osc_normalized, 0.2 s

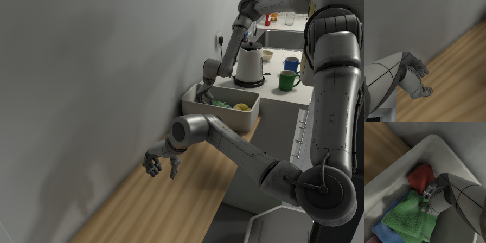R 554 -254 48, -42 -5 -91, 91 0 -42, 14, tips 16 37 134, 25 67 135, 7 67 135, -11 64 131. L 480 430 203, 0 0 -100, -99 14 0, 40, tips 14 -23 134, 25 -78 136, 7 -79 135, -11 -79 131. Camera 139 1014 818, 35 -77 -54, -92 -38 -6

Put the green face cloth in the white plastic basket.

[-0.011, 0.001, 0.005, 0.004, 0.006, 0.000, 1.00, 0.008, 0.084, -0.032, -0.004, -0.050, -0.013, -0.004, -0.024, -0.010, 0.000, -0.009, 0.002, 0.000, 0.000, 0.000, 0.000, 0.000, 0.000, 0.23, 0.000, 0.000, 0.000, 0.000, 0.000, 0.000, 0.000, 0.000, 0.000, 0.000, 0.000, 0.000]
